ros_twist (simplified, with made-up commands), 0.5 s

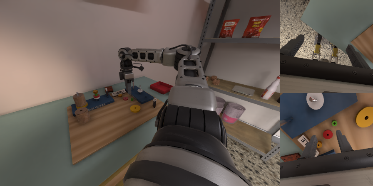R 367 -520 75, 0 0 -100, -71 71 0, 50. L 429 91 287, 0 0 -100, 0 -100 0, 110. Base. Head -65 30. Camera 79 -82 347, 37 -78 -50, -90 -43 0

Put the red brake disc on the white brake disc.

right_twist: {linear: {x: 0.021, y: 0.024, z: -0.055}, angular: {x: 0.00, y: -0.01, z: -0.19}}
right_gripper: {position: 0.050}
left_twist: {linear: {x: 0.000, y: 0.000, z: 0.000}, angular: {x: 0.00, y: 0.00, z: 0.00}}
left_gripper: {position: 0.110}
cmd_vel: {linear: {x: 0.000, y: 0.000}, angular: {z: 0.000}}
head: {pan: 0.00, tilt: 0.00}
